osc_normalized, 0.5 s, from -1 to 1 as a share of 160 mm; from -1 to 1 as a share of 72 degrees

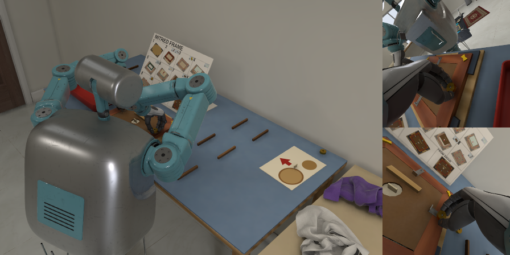R 470 9 50, 0 1 -100, 90 -43 -1, 16, tips 12 31 124, 24 63 125, 6 61 124. L 566 251 50, 0 -1 -100, 83 56 -1, 17, tips 12 -31 123, 24 -64 126, 6 -61 124. Base. Camera -614 -684 973, 73 35 -58, 44 -90 0

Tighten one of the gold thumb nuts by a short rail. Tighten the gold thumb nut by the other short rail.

[0.000, -0.003, 0.003, 0.000, -0.002, -0.017, 0.50, -0.033, -0.065, 0.008, 0.006, 0.047, 0.005, 0.000, 0.036, 0.008, 0.002, -0.003, 0.006, -0.003, -0.003, -0.013, 0.49, 0.003, 0.052, 0.007, 0.007, -0.040, 0.008, -0.001, -0.030, 0.005, 0.000, 0.000, 0.000]
